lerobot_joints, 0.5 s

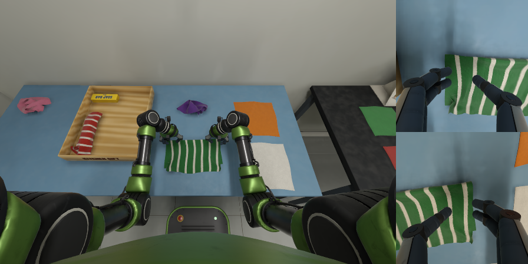R joints -7 5 97 38 -92 101, 502 -102 71, 6 -1 -100, -1 -100 1, 36, tips 0 -27 145, 12 26 146, -12 26 147. L joints -1 5 97 40 -96 96, 505 141 69, 5 0 -100, 0 -100 0, 37, tips 0 28 146, 12 -26 147, -12 -26 146. Torso joints 691. Base. Head 0 60. Camera 100 0 880, 49 0 -87, 0 -100 0
{"right_j1.pos": -7.3, "right_j2.pos": 4.6, "right_j3.pos": 97.2, "right_j4.pos": 38.4, "right_j5.pos": -92.0, "right_j6.pos": 101.1, "right_grip.pos": 29, "right_thumb_x.pos": 0.0, "right_thumb_y.pos": -27.3, "right_thumb_z.pos": 145.4, "right_index_x.pos": 11.5, "right_index_y.pos": 26.2, "right_index_z.pos": 146.5, "right_middle_x.pos": -11.5, "right_middle_y.pos": 26.1, "right_middle_z.pos": 146.8, "left_j1.pos": -1.3, "left_j2.pos": 4.8, "left_j3.pos": 96.5, "left_j4.pos": 40.0, "left_j5.pos": -95.6, "left_j6.pos": 96.5, "left_grip.pos": 29, "left_thumb_x.pos": 0.0, "left_thumb_y.pos": 27.6, "left_thumb_z.pos": 145.5, "left_index_x.pos": 11.5, "left_index_y.pos": -26.3, "left_index_z.pos": 146.6, "left_middle_x.pos": -11.5, "left_middle_y.pos": -26.0, "left_middle_z.pos": 146.4, "t1.pos": 691.4, "forward.pos": 0.0, "left.pos": 0.0, "turn_left.pos": 0.0, "pan.pos": 0.0, "tilt.pos": 60.3}

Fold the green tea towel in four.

{"right_j1.pos": -2.8, "right_j2.pos": -3.2, "right_j3.pos": 110.0, "right_j4.pos": 39.1, "right_j5.pos": -95.8, "right_j6.pos": 98.5, "right_grip.pos": 32, "right_thumb_x.pos": 0.0, "right_thumb_y.pos": -28.3, "right_thumb_z.pos": 145.4, "right_index_x.pos": 11.5, "right_index_y.pos": 27.5, "right_index_z.pos": 146.5, "right_middle_x.pos": -11.5, "right_middle_y.pos": 27.5, "right_middle_z.pos": 146.8, "left_j1.pos": 3.7, "left_j2.pos": -1.8, "left_j3.pos": 108.0, "left_j4.pos": 41.5, "left_j5.pos": -99.5, "left_j6.pos": 93.7, "left_grip.pos": 32, "left_thumb_x.pos": 0.0, "left_thumb_y.pos": 28.4, "left_thumb_z.pos": 145.6, "left_index_x.pos": 11.5, "left_index_y.pos": -27.8, "left_index_z.pos": 146.6, "left_middle_x.pos": -11.5, "left_middle_y.pos": -28.1, "left_middle_z.pos": 146.4, "t1.pos": 691.4, "forward.pos": 0.1, "left.pos": 0.1, "turn_left.pos": 0.0, "pan.pos": -0.1, "tilt.pos": 60.2}
